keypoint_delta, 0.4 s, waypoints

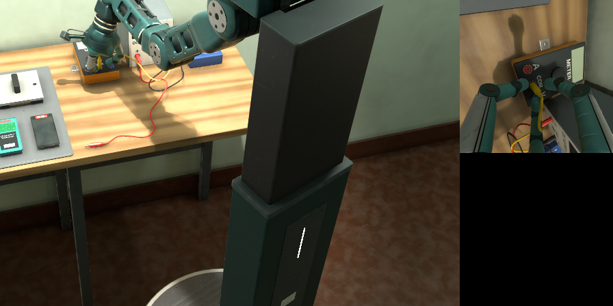R -262 1249 1610, -12 92 37, 41 -29 87, 30, tips 0 -24 152, 20 12 153, -20 12 153. Base. Camera 1311, 5 70 71, 100 -8 0

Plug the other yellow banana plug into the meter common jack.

R477515470551483563532458547t500500500i499500500m501500500 B500500500
